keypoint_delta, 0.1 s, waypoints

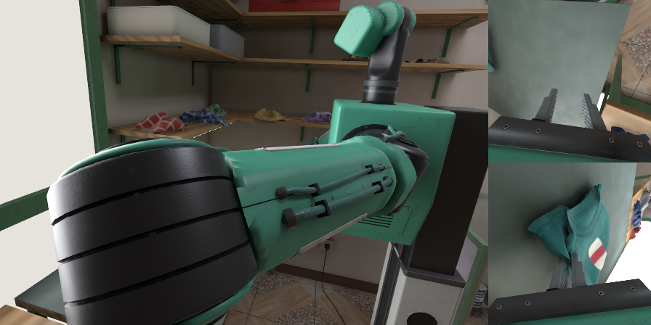R -30 537 1031, -43 66 -61, -22 -73 -64, 7. L -179 480 519, -2 89 45, -30 42 -86, 41. Base. Camera 1387, 1 28 96, 100 -5 0

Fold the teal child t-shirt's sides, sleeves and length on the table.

R502505503500500499502507504 L500500500499500498499501498 B500500500
